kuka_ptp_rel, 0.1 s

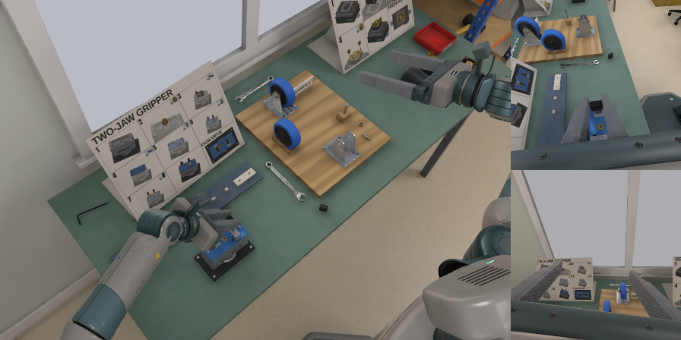R joints 83 78 -29 144 74 -81 -111, 500 -342 516, 94 17 -30, 10 -97 -24, 128. L joints 88 44 -91 111 -69 50 -31, 557 33 181, -4 -70 -72, -100 0 5, 24. Torso joints 658. Base. Camera 173 350 1212, 37 -38 -85, -66 -75 4

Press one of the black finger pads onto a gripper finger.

L: PTP_REL {A1 -0.27, A2 -0.01, A3 -0.10, A4 -0.03, A5 -0.21, A6 -0.18, A7 -0.11}
L: GRIP(0.3)
